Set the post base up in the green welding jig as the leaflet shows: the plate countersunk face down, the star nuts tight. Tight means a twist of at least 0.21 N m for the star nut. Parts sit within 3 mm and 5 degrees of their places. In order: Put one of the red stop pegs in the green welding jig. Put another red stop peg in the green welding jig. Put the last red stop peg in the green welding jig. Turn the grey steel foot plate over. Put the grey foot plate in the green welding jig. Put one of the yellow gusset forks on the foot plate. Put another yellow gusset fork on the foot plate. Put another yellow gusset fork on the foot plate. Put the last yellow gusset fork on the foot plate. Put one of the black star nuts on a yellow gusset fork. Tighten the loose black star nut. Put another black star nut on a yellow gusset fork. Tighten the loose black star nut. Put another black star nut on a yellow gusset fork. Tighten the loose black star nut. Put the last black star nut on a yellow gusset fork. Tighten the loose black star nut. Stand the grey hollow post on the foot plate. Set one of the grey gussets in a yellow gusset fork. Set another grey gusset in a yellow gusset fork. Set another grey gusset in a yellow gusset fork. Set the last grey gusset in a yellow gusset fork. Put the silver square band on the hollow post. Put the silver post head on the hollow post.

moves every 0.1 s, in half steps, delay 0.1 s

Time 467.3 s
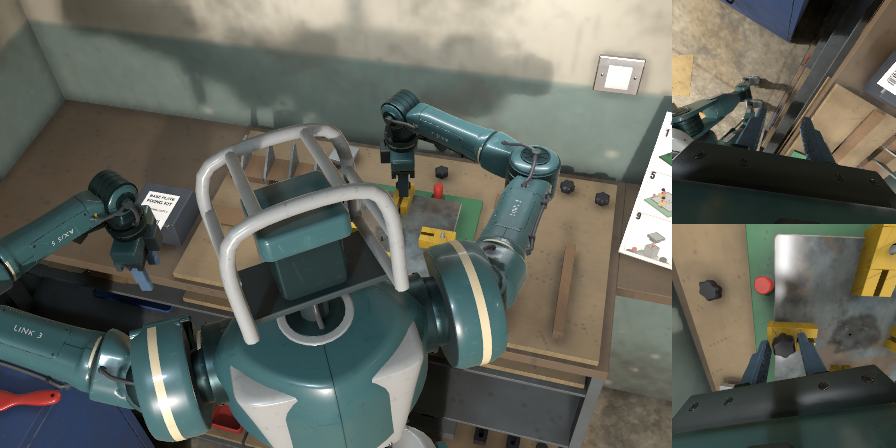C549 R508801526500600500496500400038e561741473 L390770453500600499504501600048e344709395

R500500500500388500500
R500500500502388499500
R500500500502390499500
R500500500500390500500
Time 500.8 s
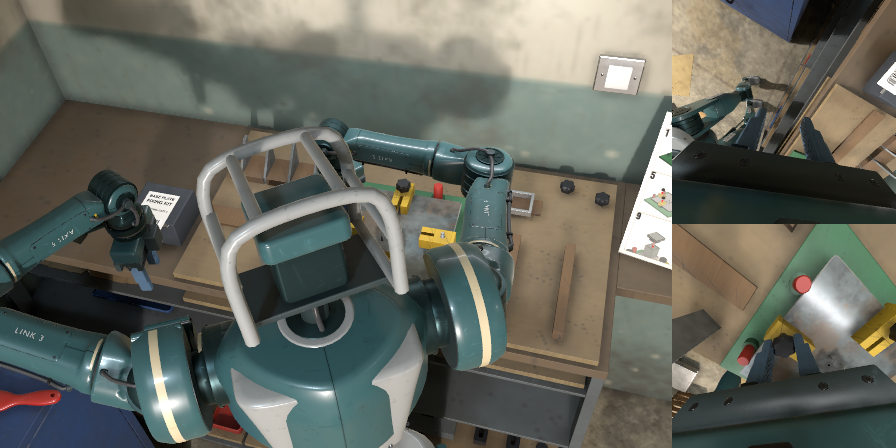C549 R474801508500600500588500547028e543746478 L390770453501600499504501600048e344710394

R502500499500612500500
R502500499500612500500
R502500499500610500500
R502500499500610500500
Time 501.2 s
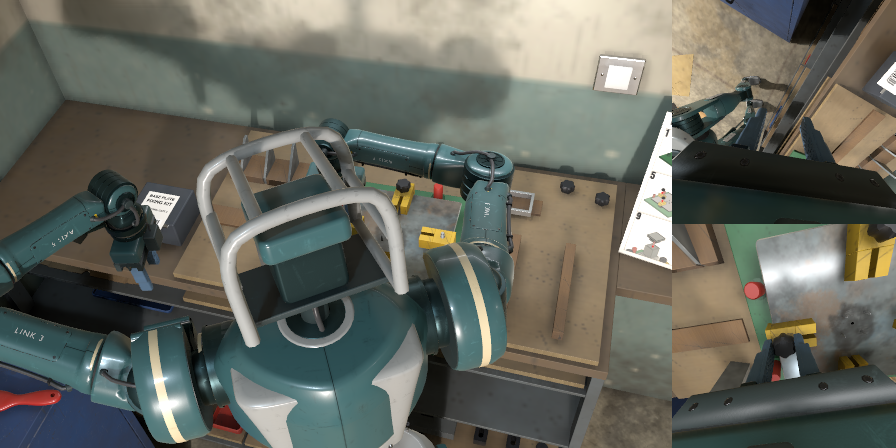C549 R474801508500600500594500467028e543748478 L390770453501600499504501600048e344710394

R500500500500610500500
R500500500500612500500
R500500500500612500500
R500500500500604500500
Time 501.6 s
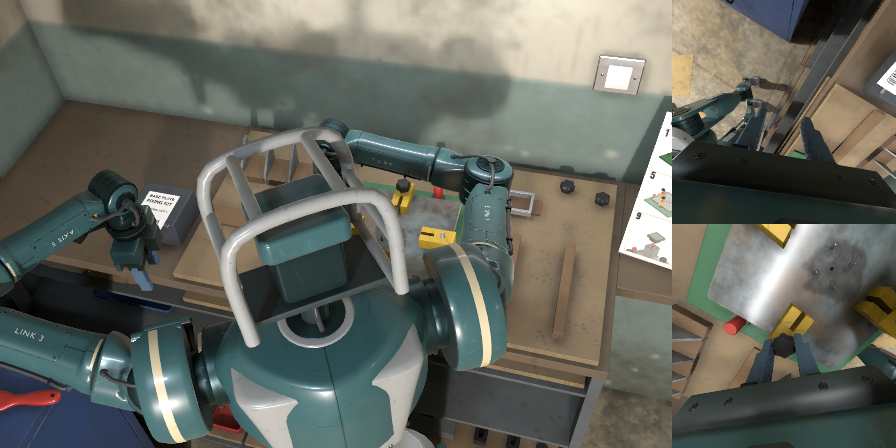C549 R474801508500600501540500408028e543751478 L390770453501600499504501600048e344710394

R500500500500564500500
R500500500500524500500
hold
hold
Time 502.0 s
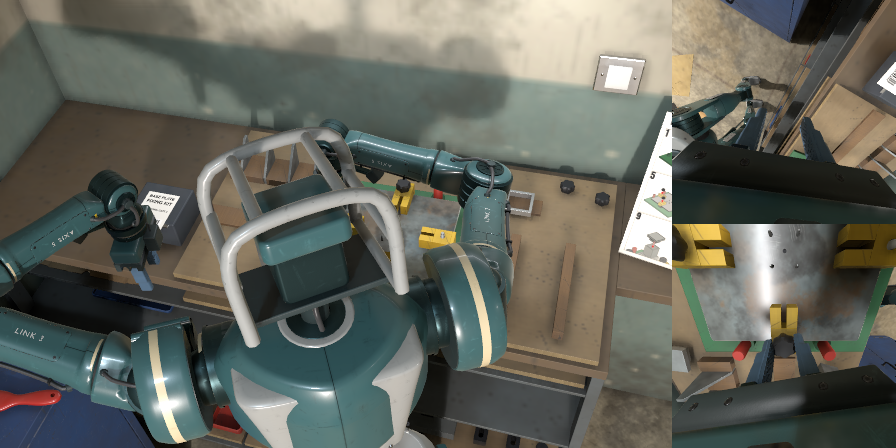C549 R474801508500600501492501400028e543752477 L390770453501600499504501600048e344710394

R500500500500454500515
R500500500500408500510
R500500500500390500500
R500500500500390500500
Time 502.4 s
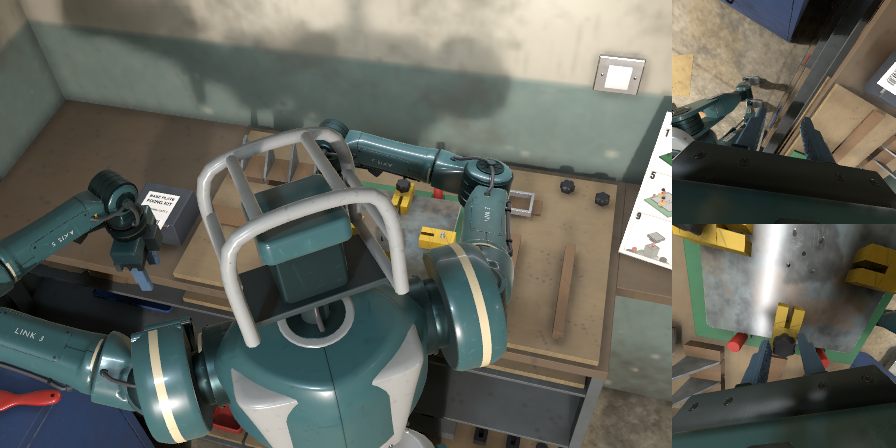C549 R474801508500600501524501403038e543751477 L390770453501600499504501600048e344710394

R500500500500388500500
R500500500500390500500
R500500500500390500500
R500500500500388500500
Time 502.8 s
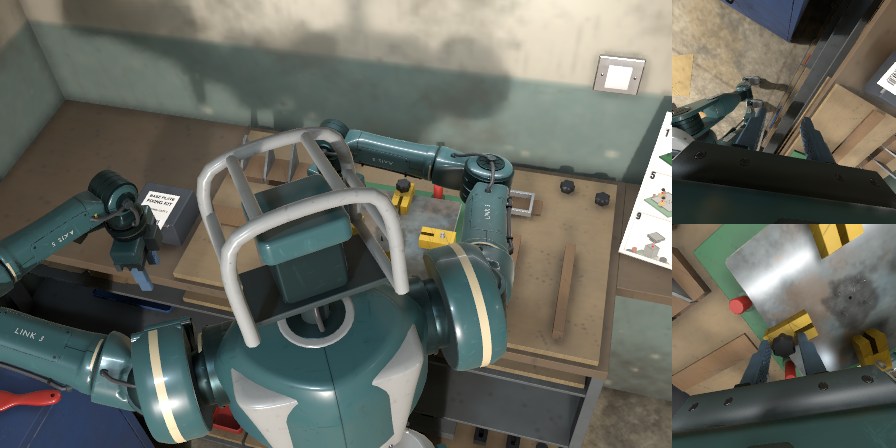C549 R474801508500600500588500452038e543749478 L390770453501600499504501600048e344710394

R500500500502388499500
R500500500502390499500
R500500500500390500500
R500500500500390500500
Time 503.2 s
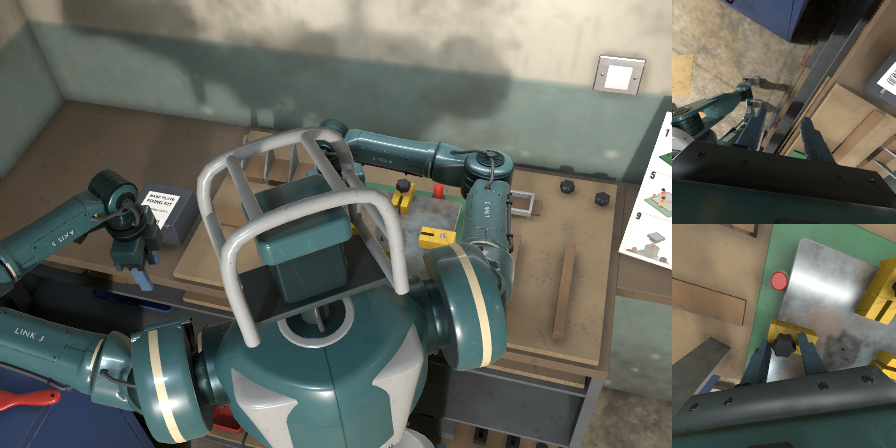C549 R474801508500600501598500522038e543747478 L390770453501600499504501600048e344710394

R500498500500388500500
R500498500500390500500
R500500500500390500500
R500502500500390500500
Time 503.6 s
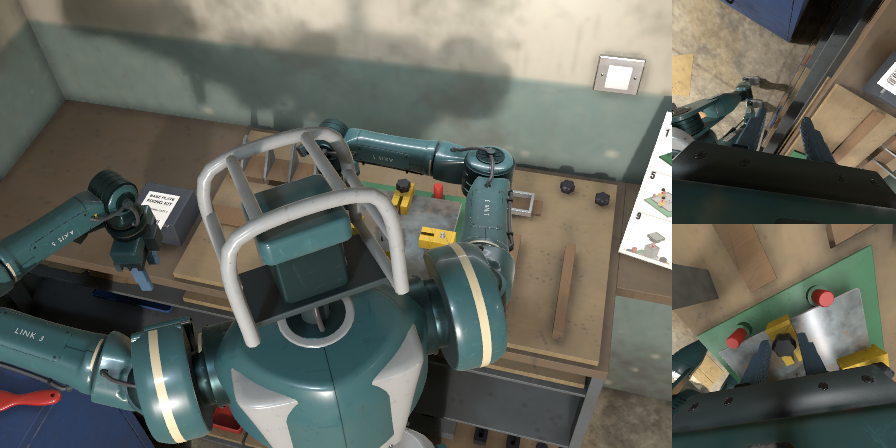C549 R474801508500600501541500591038e544745479 L390770453501600499504501600048e344710394

R500500500499388498500
R500500500499388498500
R500500500500390500500
R500500500500390500500
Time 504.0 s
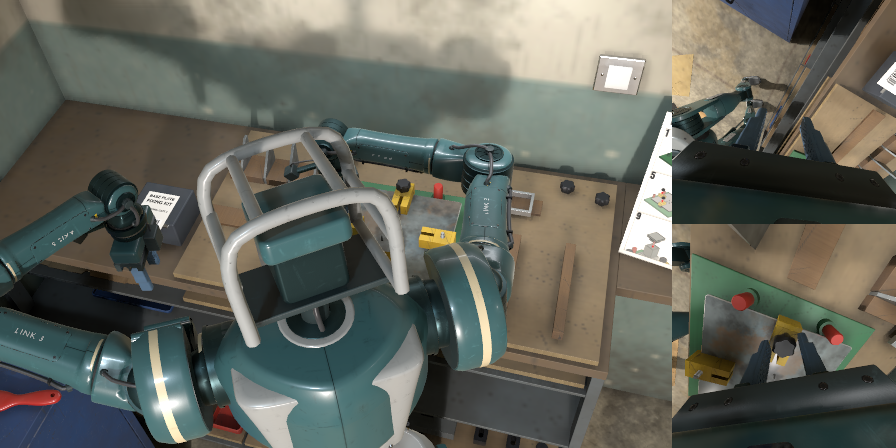C549 R474801508501600500461500592038e543744479 L390770453501600499504501600048e344710394

R500500500500390500500
R500500500500388500500
R500500500500388500500
R500500500500390500500
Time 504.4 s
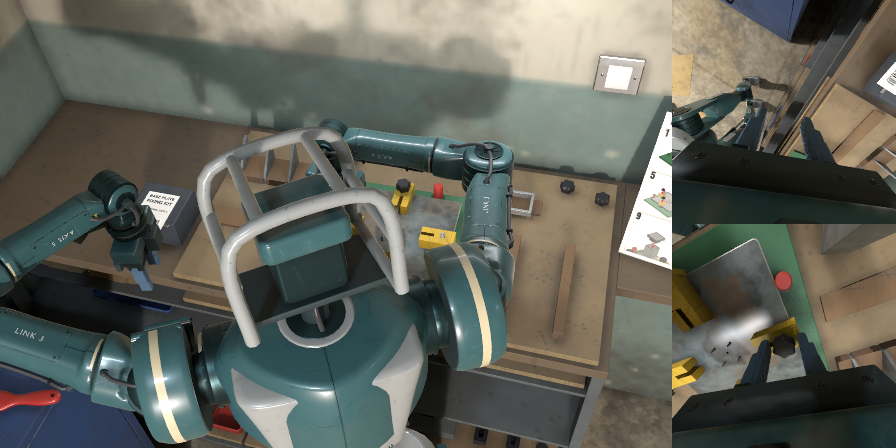C549 R474801508500600500406500534038e543743479 L390770453501600499504501600048e344710394

R500500500500390500500
R500500500500390500500e501484502
R500500500500390500500
R500498500500396500500
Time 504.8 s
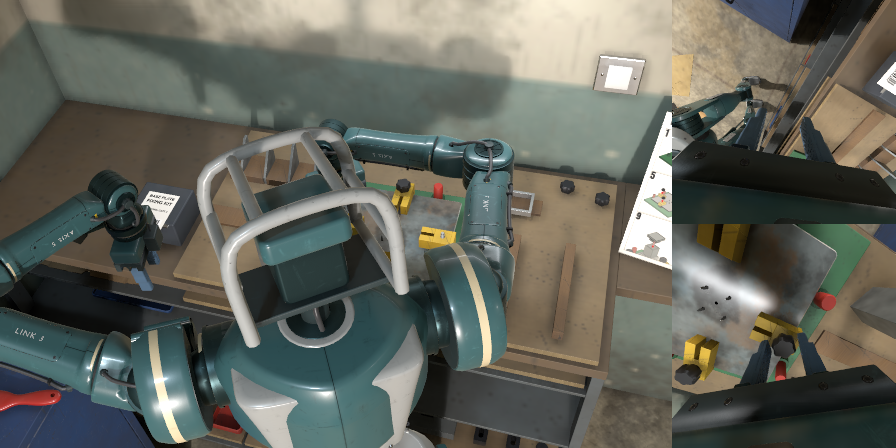C549 R474801508500600500407500464038e544741479 L390770453501600499504501600048e344710394

R500500500502434499500
R500500500502476499500
R500500500
hold
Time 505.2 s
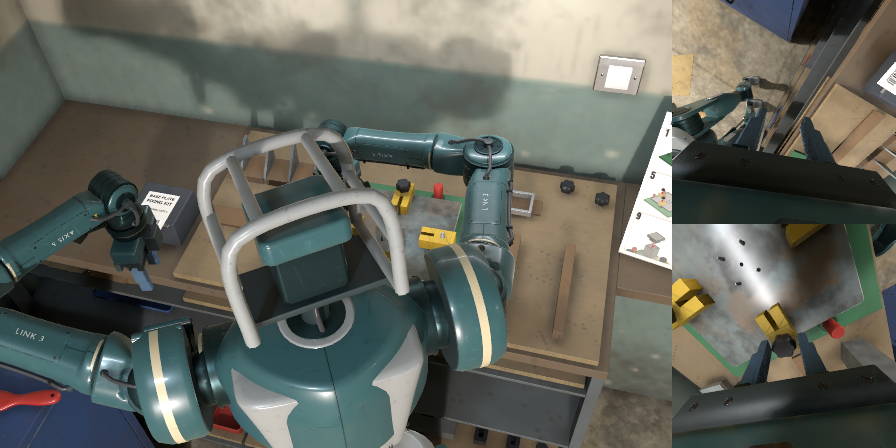C549 R474801508500600501444501417038e543740479 L390770453501600499504501600048e344710394

R500500500500508500481
R500500500500546500500
R500500500498588501500
R500500500498608501500
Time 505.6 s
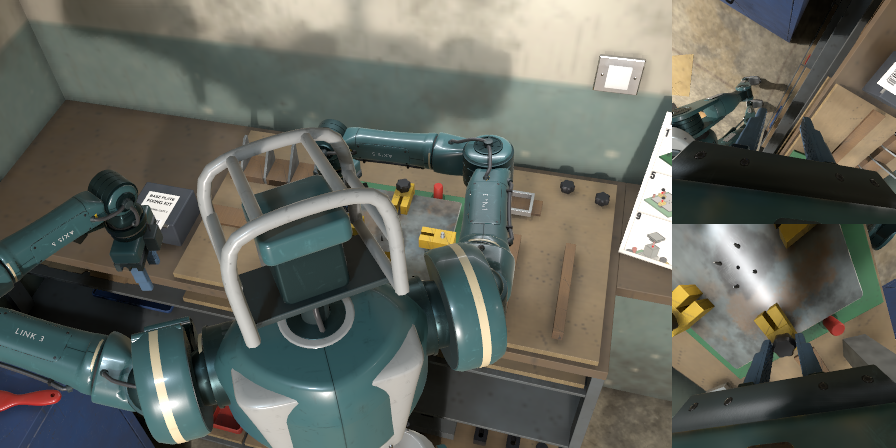C549 R474801508501600501433501426029e543740479 L390770453501600499504501600048e344710394

R500500500500610500500
R500500500500610500500
R500500500500612500500
R500500500500612500500
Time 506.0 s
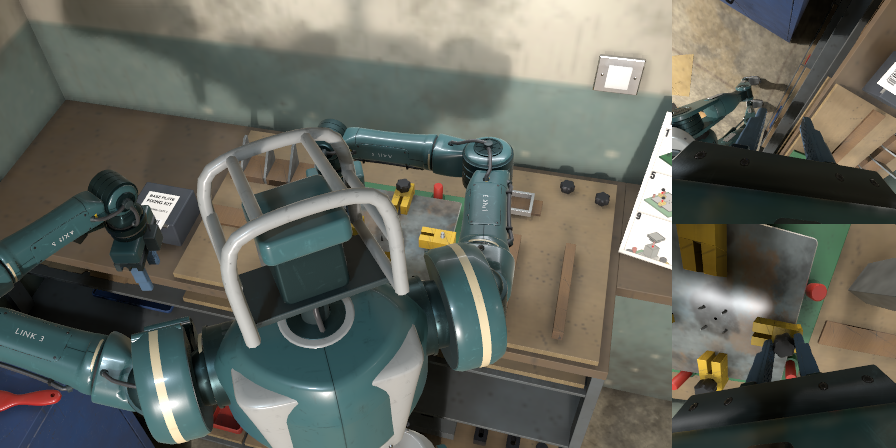C549 R474801508501600500400501497029e543741479 L390770453501600499504501600048e344710394

R500500500501610502500
R500500500501610502500
R500500500501612502500
R500500500501610502500
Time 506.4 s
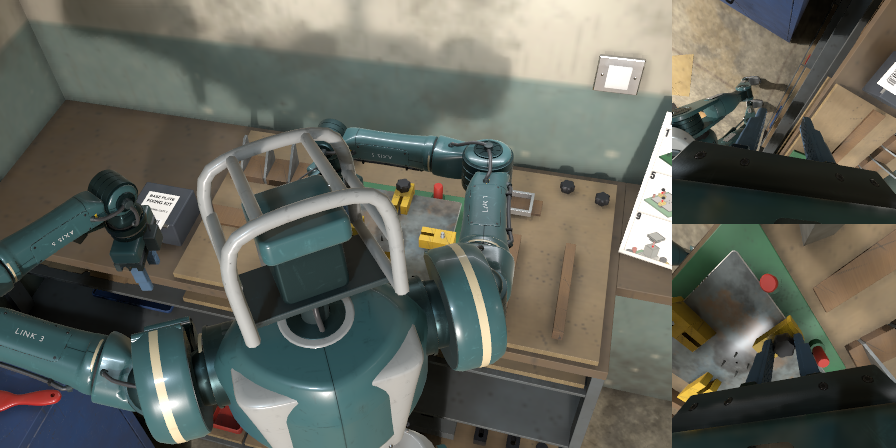C549 R474801508501600500423501564029e543742479 L390770453501600499504501600048e344710394

R500500500501610502500
R500500500501610502500
R500500500501612502500
R500500500501612502500
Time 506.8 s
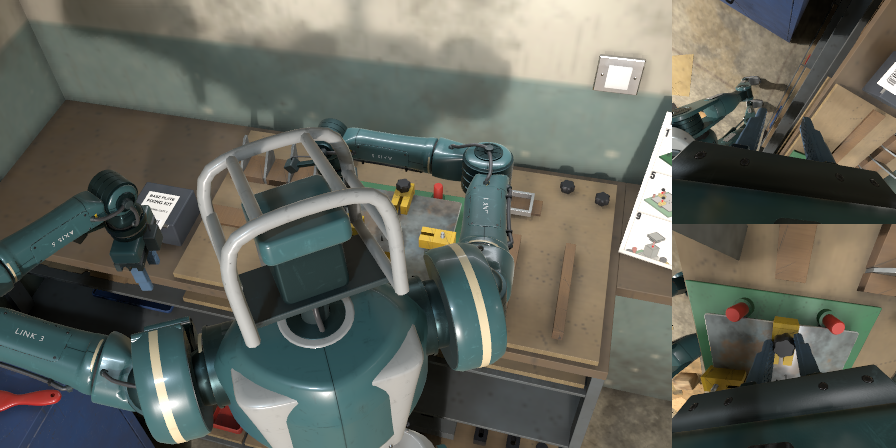C549 R474801508501600500504500600029e543744479 L390770453501600499504501600048e344710394

R500500500501612502500
R502500499500610500500
R502500499500610500500
R502500499500610500500
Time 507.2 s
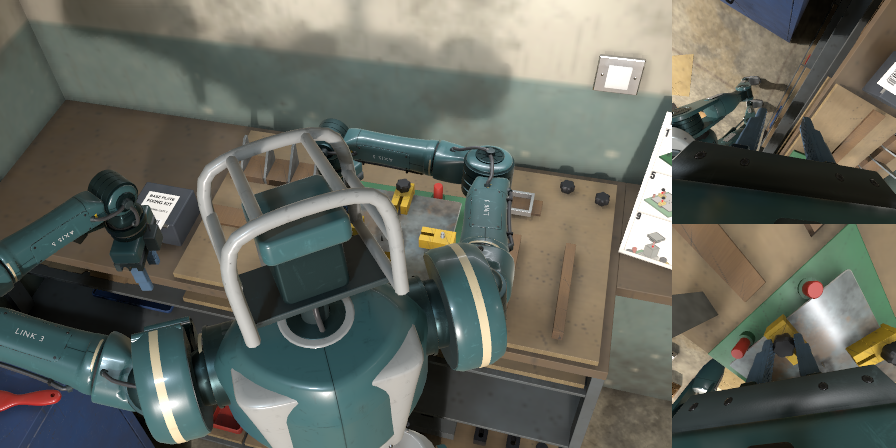C549 R474801508500600500577500564028e544746479 L390770453501600499504501600048e344710394

R500500500500612500500
R500500500500610500500
R500500500500610500500
R502500499500612500500
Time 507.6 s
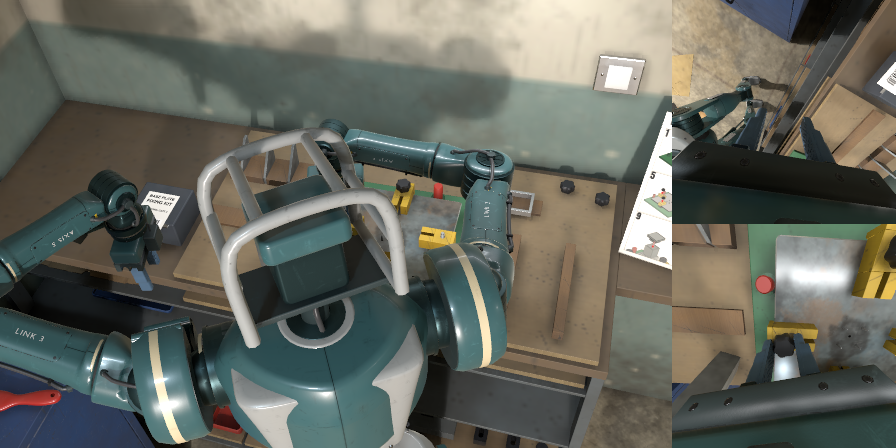C549 R474801508500600500600500498028e543747478 L390770453501600499504501600048e344710394

R502500499500612500500
R500500500500610500500
R500500500500610500500
R500500500500612500500
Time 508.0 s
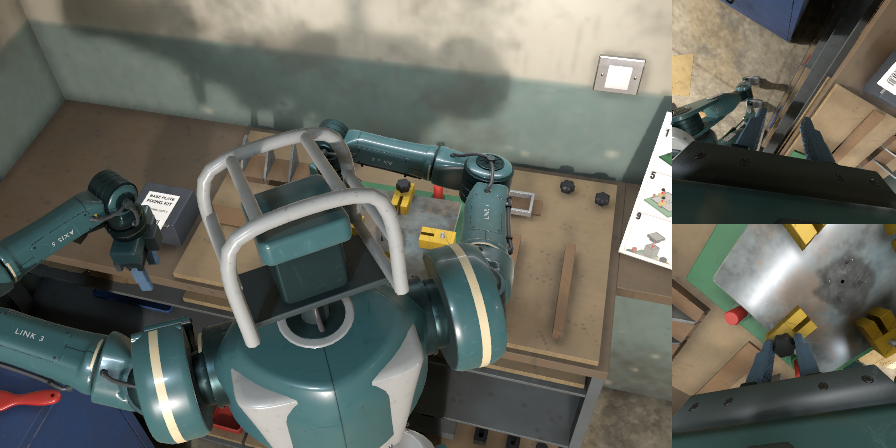C549 R474801508500600500559500419028e543750478 L390770453501600499504501600048e344710394

R500500500500604500500
R500500500500564500500
R500500500500524500500
hold
